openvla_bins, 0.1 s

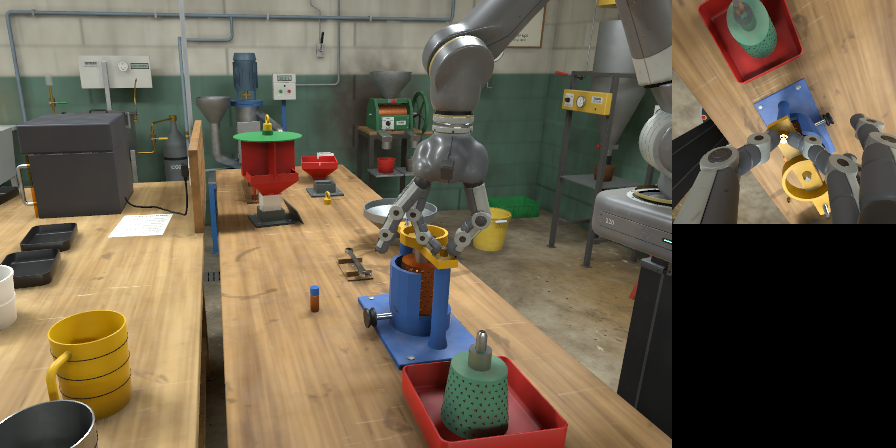R 174 29 851, -1 95 30, -96 -9 28, 8, tips 0 -17 176, 30 95 176, 0 14 177, -30 95 176. Camera 486, 0 -95 -30

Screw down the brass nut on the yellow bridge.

128 128 128 128 128 128 11 128 125 129 128 128 128 128 132 130 128 128 128
